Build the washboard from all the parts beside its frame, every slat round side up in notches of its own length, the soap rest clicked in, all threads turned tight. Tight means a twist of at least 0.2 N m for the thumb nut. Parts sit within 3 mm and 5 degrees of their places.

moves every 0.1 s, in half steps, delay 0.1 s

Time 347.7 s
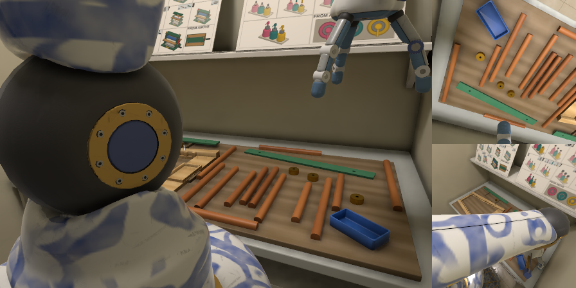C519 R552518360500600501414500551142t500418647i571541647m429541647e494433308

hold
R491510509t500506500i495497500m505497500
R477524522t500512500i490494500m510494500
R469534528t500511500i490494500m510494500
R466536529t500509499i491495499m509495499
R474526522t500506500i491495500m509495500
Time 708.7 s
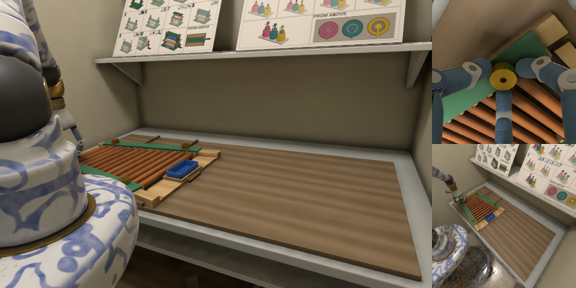C519 R379575447499600501504499600029t500477647i520511646m481511646e404459391

R501498498500388500500
R502498501500388500500
R502500501500388500500
R500500500500386500500e525504513
R500500500501386498500
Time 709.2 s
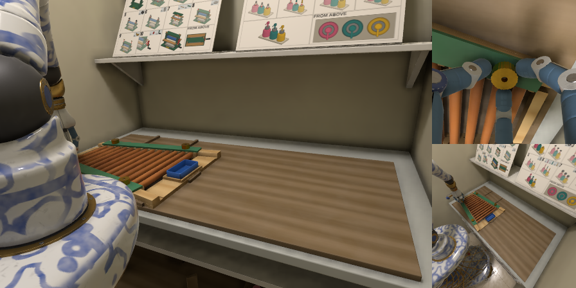C519 R379575447499600501422499562029t500477647i520511646m481511646e411459394

R500500500501388498500
R500500500498388499500
R500498500498388499500
R500498500500386500500
R501500498500386500500
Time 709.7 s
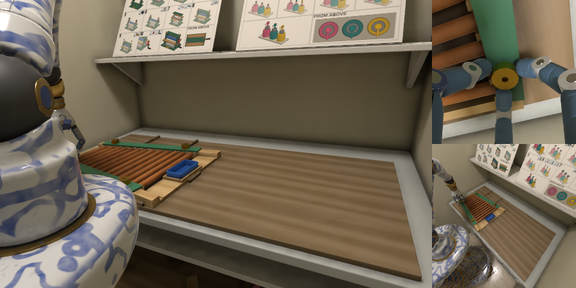C519 R379575447500600501411500455029t500477647i520511646m481511646e420461399

R501500498500388500500
R500500500500388500500
R500500500500386500500t500503500i498499500m501499500
R500500500500386500500t500505500i496498500m503498500
R500500500500396500500t500505500
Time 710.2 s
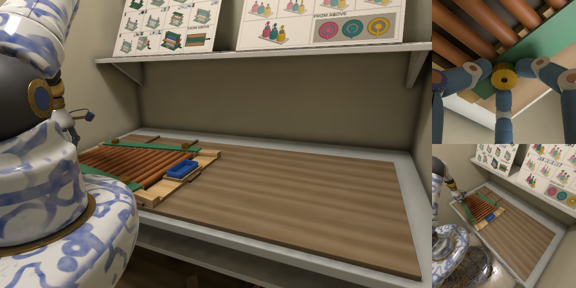C519 R379575447500600500494500400025t500479647i518510646m482510646e429465403

R500498500500434500500t500505500i496498500m504498500
R500500500500476500500t500501500i499500500m501501500
Rt500504498i495497498m506499498
Rt500505497i494496497m507498497
R501500498500508500500
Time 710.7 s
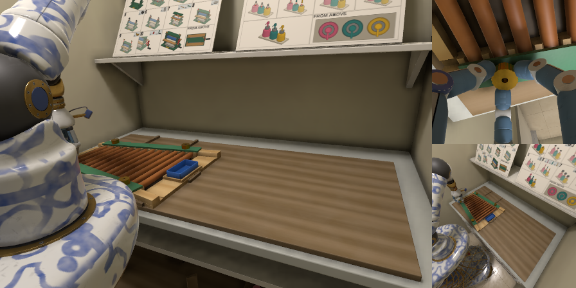C519 R379575447500600501523501403022t500482647i516510647m482509647e431467404

R501500498500550500500
R501498498500594500500i494496497
R500498500500618500500m507498497
R500498500500622500500t500506498i492496497
R501500498500622500500i491496496m508497497
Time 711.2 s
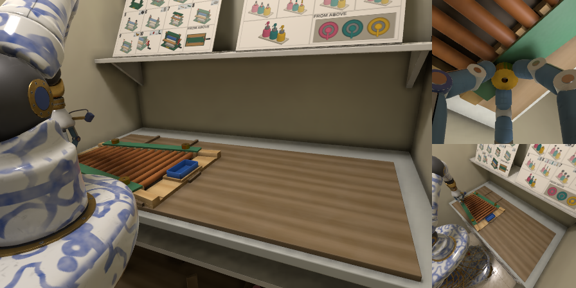C519 R379575447500600500447500415021t500482646i517509646m484509646e425463401

R501498498500620500500
R500498500500622500500
R500500500500622500500
R500500500500622500500
R500498500500620500500
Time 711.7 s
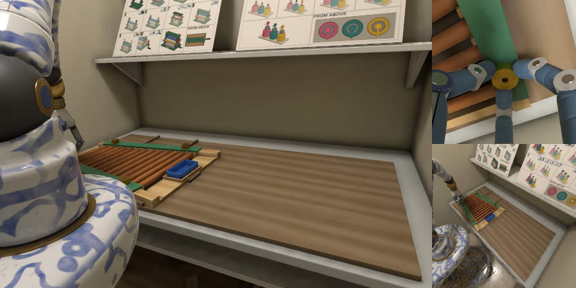C519 R379575447499600500400499500021t500482647i517509646m484509646e418461398

R500498500500622500500
R500500500502622501500
R498500499502622501500t500506497i490497496m506496497
R498498499500622500500
R499500502500620500500
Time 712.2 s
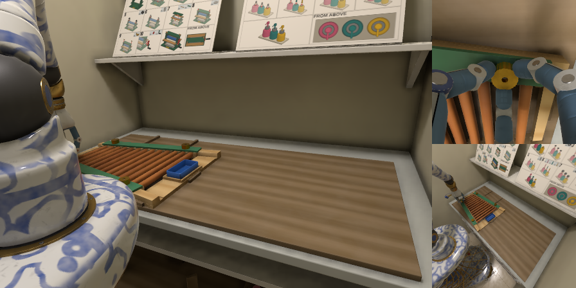C519 R379575447499600501466499594021t500482646i517509646m484509646e407459393

R499500502500622500500
R500498500500622500500
R500498500500620500500e460504481
R502500501502622501500
R501500503502622501500
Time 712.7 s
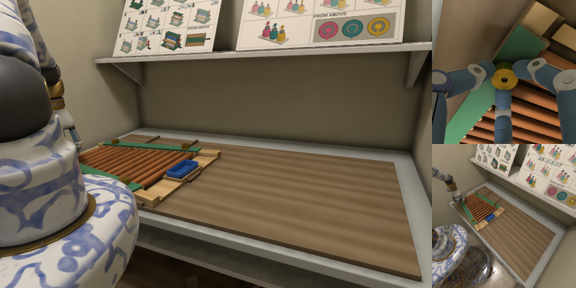C519 R379575447499600501570500572021t500482646i516509646m483508646e397459388

R501498503500622500500
R500498500500620500500
R500500500500620500500
R502500501500622500500t500505498i494498497m506498497
R502498501500622500500t500501499i498499499m502499499
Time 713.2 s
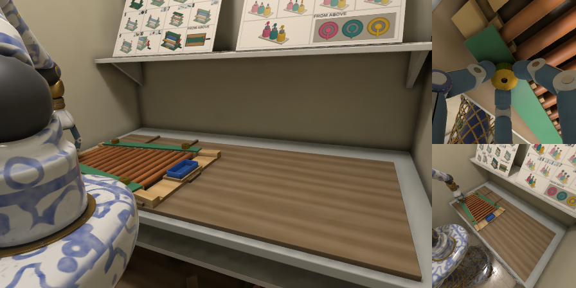C519 R378575447499600500595501469021t500482646i516509646m483509646e388462384

R502498501500614500500t500499500i501500500m499500500
R500500500500572500500t500498500i501501500m499500500
R500500500t500498500i502501500m498500500
R501500498501504498500t500498500i501502500m498501500
Ri501501500
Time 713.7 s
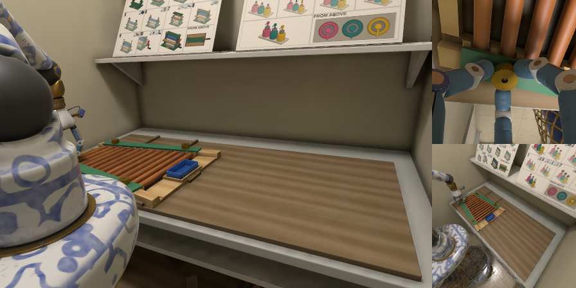C519 R379575447499600500565501424026t500479646i518510646m481509646e384464382

Rt500499500i501501500
R500500500500490500500t500499500m500501500
R500500500500450500500
R500500500500406500500
R501498498500384500500
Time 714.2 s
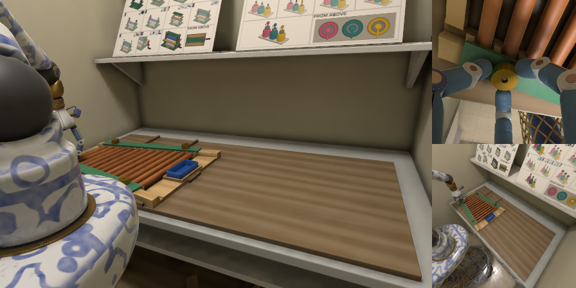C519 R379575447499600501587501451028t500478647i519511647m480511647e387463383

R501498498500378500500
R501498498498378499500
R502500501498378499500
R500500500500378500500e529494514
R500498500500378500500
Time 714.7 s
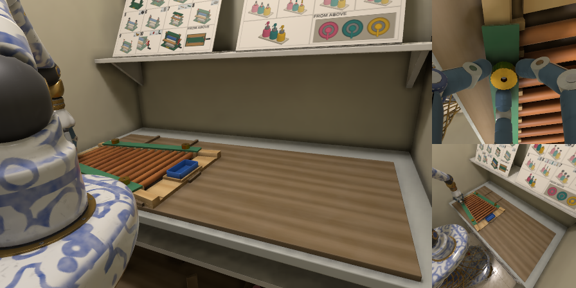C519 R379575447499600501582500557029t500477647i519511647m480511647e396460387

R500498500500378500500
R502500501500378500500
R500500500500380500500
R501500498498380499500
R501500498498380499500
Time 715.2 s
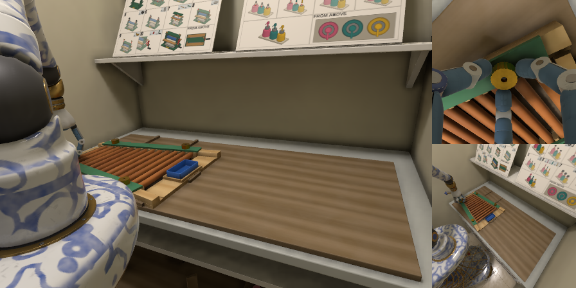C519 R379575447499600501485499599029t500477647i519511647m480511647e405459391

R500500500500378500500
R500498500500378500500
R500498500500380500500
R500500500500378500500
R502500501500378500500
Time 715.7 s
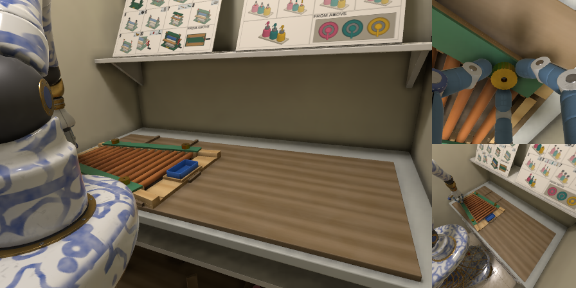C519 R379575447499600501405499530029t500477647i519511647m480511647e415459396

R500500500498378499500
R500500500501380498500
R500500500500378500500
R501500498500380500500
R502500501500380500500
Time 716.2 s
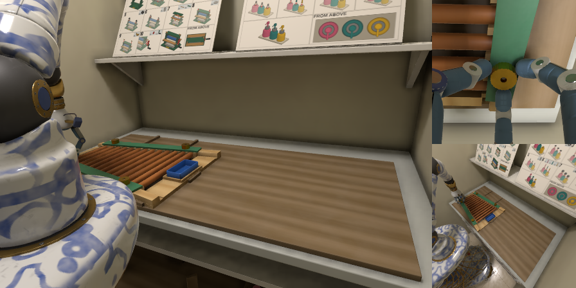C519 R379575447500600500424500435029t500477647i519511647m480511647e422462400

R500500500500378500500t500503500i498499500m503499500e527514513
R500500500500378500500t500505500i496498500m504498500
R500500500500386500500m504498500
R500500500500428500500t500501500i496497500m504498500
Rt500501499i499499499m502500499
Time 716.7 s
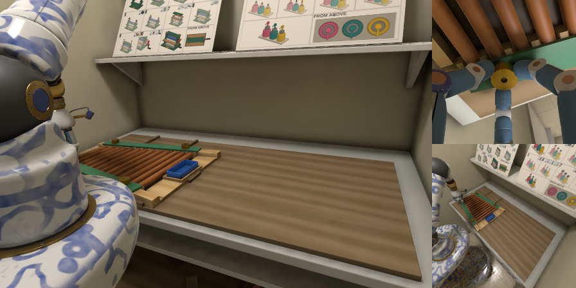C519 R379575447499600500519501402023t500481647i517510647m482509647e430466404

Rt500504498i495496497m507498497
Rt500507497i492495496m509497496
R501498498500508500500t500505498i494496497m507499497
R501498498500550500500
R501498498500594500500
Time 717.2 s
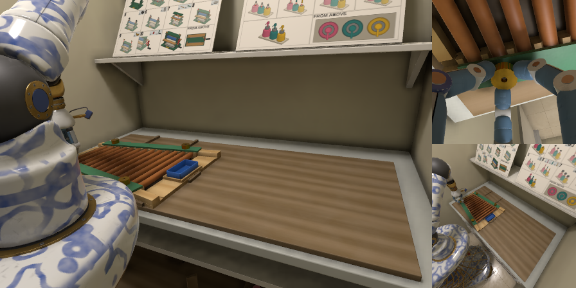C519 R379575447499600501517501402021t500481646i516509646m483509646e431466404

R503498499500618500500t500505498i493497497m507498497
R503498499500624500500t500506498i491496496m507497497
R501498498500624500500t500507498m508496497
R501498498500622500500t500506498
R501498498500622500500
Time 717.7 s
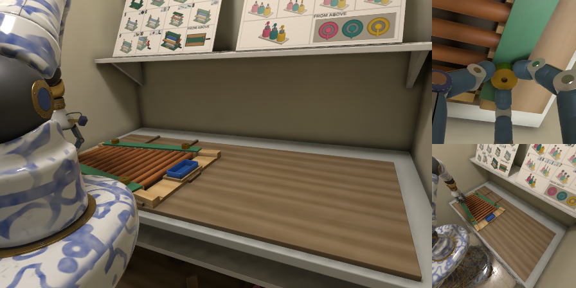C519 R379575447499600501416500446021t500482646i516509646m483509646e421462399

R501498498500622500500m509497496
R500500500500622500500
R500500500500624500500
R500498500500622500500
R498498499500622500500
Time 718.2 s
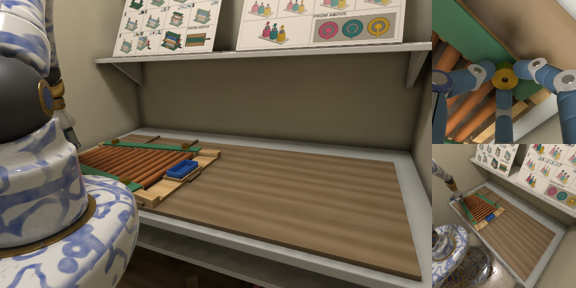C519 R379575447500600501415499553021t500482646i517509647m484509646e412459395

R500498500502622501500
R500498500502620501500i490496495m508496496
R500498500500620500500
R500498500500622500500
R500498500502622501500
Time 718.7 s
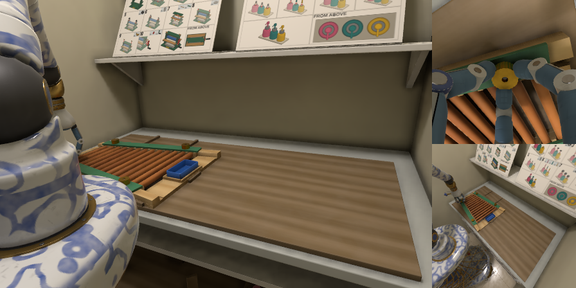C519 R379575447500600500510500599021t500482646i517509646m484509646e403459391

R500498500502622501500
R500498500500620500500
R500498500500622500500
R500498500502622501500
R502498501502622501500
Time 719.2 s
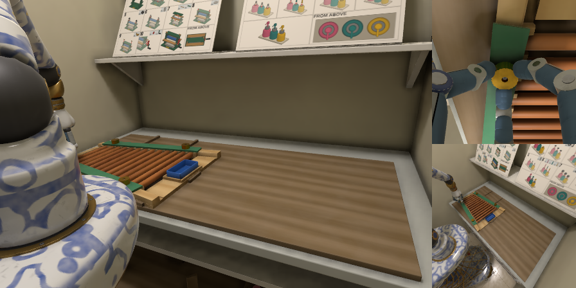C519 R379575447499600500589501545021t500482646i517509646m484509646e396460387

R502498501500622500500
R502500501500622500500t500504498i492498497m506497498e458514481
R502500501500622500500t500502499i497499499m502499499
R500498500500614500500t500499500i501500500m500501500
R500498500500572500500t500499500i501501500m499501500
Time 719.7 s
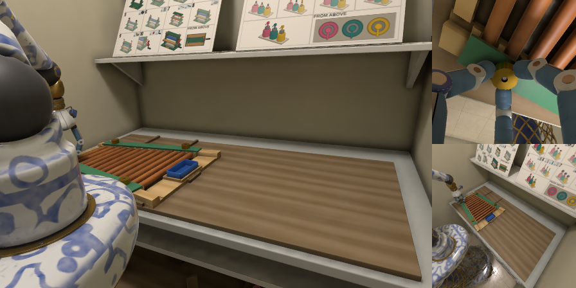C519 R378575447499600500574501432023t500481647i517509647m483509647e385464382

Rt500498500i502501500m499501500
R501500498t500498500i502501500m498501500
hold
hold
Rt500499500
R500500500500474500500i500501500
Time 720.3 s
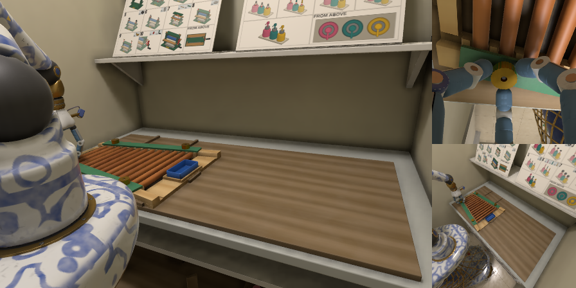C519 R379575447499600501565501424028t500478647i520511647m481511647e384464382

R500500500501426498500
R502500501501392498500
R502498501500380500500
R500498500500378500500
R500498500500378500500
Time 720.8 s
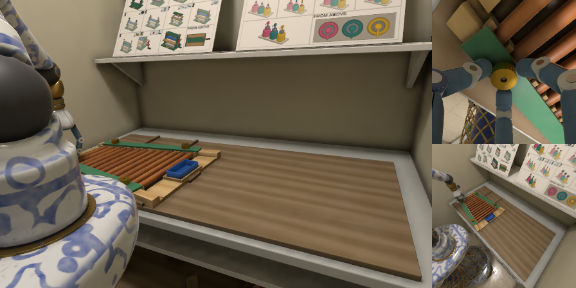C519 R379575447499600501600501493029t500478647i520511647m481511647e389462384

R501500498500380500500
R500500500498378499500
R500500500500378500500
R500500500500378500500
R503498499500378500500
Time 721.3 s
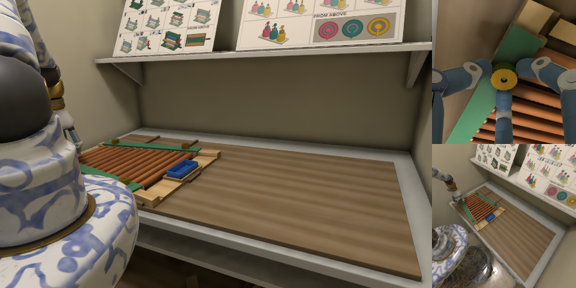C519 R379575447499600501540499592029t500478647i520511647m481511647e401459390

R502498501501378498500
R500500500501380498500
R498500499498380499500
R500500500498378499500e528504515
R502500501500378500500
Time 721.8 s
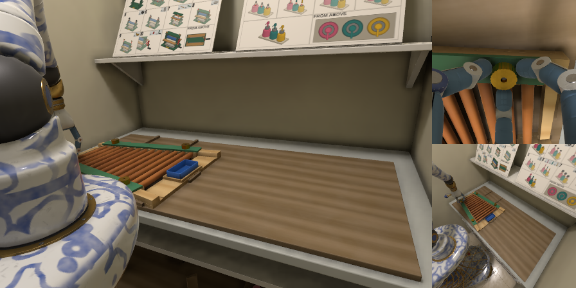C519 R379575447499600501435499576029t500478647i520511647m481511647e410459394

R501500498500378500500
R501500498500378500500
R500500500500378500500
R500500500501378498500
R500500500501378498500
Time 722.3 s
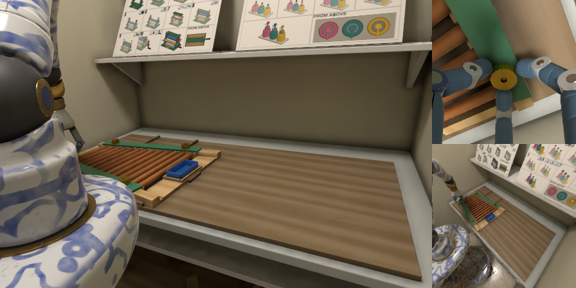C519 R379575447499600501403500475029t500478647i520511647m481511647e419461398

R500500500498378499500
R502500501498380499500
R502498501500380500500
R500500500500378500500t500505500i495497500m505497500
R498500499500378500500
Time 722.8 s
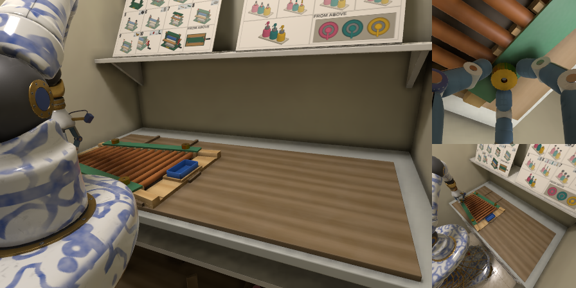C519 R379575447500600500480500402027t500478647i519511647m481511647e428465403

R500500500500404500500t500505500
R501500498502452501500t500501499i498499499m502500499
Rt500504498i495496497m507498497
R500500500500500500500t500506497i492494496m510497496
Rt500505498i494495497m508498497
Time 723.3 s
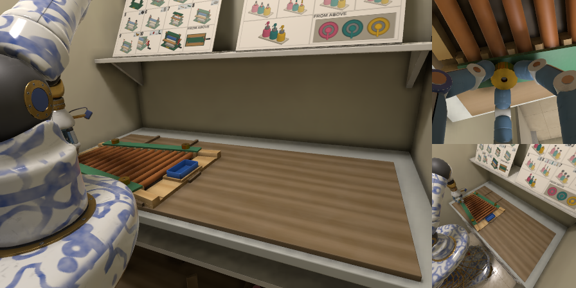C519 R379575447499600501524501403021t500481647i516510647m483508647e431467404

Rm508499497
R503498499500528500500
R503500499500574500500
R501500498500608500500t500505498
R501498498500620500500i492496496m508497496
